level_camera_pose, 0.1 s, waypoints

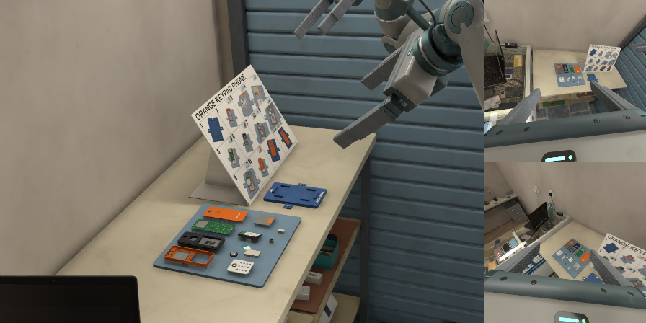R 132 412 1457, -69 56 -45, -33 31 89, 128. L 154 396 925, -51 66 55, 45 -34 82, 128. Base. Camera 1757, -4 46 89, 100 8 0
R533603614431556455467531589128 L539599481449566555545466582128 B500500500

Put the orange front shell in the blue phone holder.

R533603615431557455467531589128 L538599482449566555545466582128 B479508524
